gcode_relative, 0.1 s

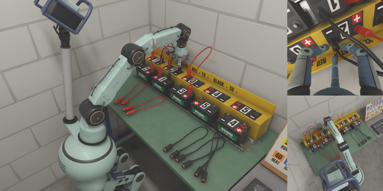R 636 15 211, 16 17 -97, 77 59 23, 36, tips 0 -26 147, 23 13 147, -23 13 147. Base. Camera -324 -903 949, 46 65 -61, 79 -61 -5

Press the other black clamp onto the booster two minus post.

G91 G1 X-17.1 Y-14.0 Z11.9 A-0.6 B-0.1 C0.0 S36.7
